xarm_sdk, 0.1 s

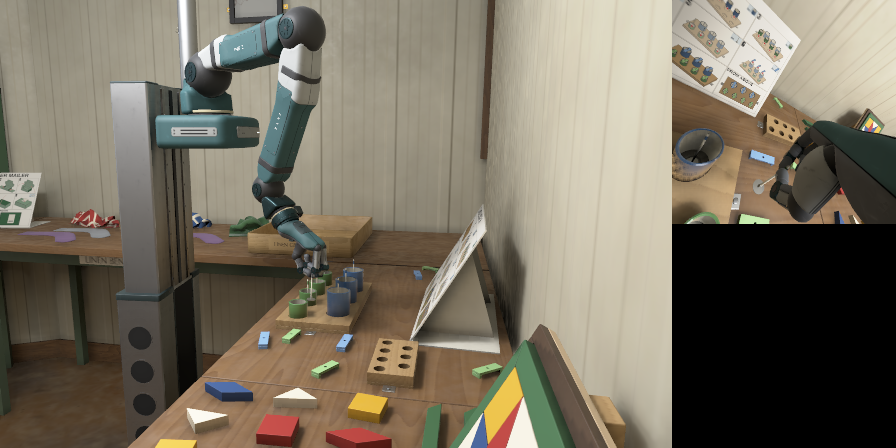R 351 -183 133, 5 -3 -100, 82 -57 5, 0, tips 18 38 106, 19 52 108, 7 44 65. Base. Camera 534 -1296 456, -11 98 -17, 99 11 0
arm.set_servo_cartesian([350.7, -183.4, 132.6, 176.9, -0.1, 55.1])
arm.set_gripper_position(0)
arm.move_thumb(17.9, 38.0, 105.9)
arm.move_index(19.1, 51.6, 107.8)
arm.move_middle(6.7, 44.4, 65.0)
base.move(0.0, 0.0, 0.0)

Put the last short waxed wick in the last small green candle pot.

arm.set_servo_cartesian([320.5, -141.8, 126.8, 176.7, -0.1, 58.2])
arm.move_thumb(18.2, 40.8, 104.5)
arm.move_index(19.6, 48.8, 106.3)
arm.move_middle(6.6, 43.9, 65.4)
base.move(-0.2, 0.0, 0.0)
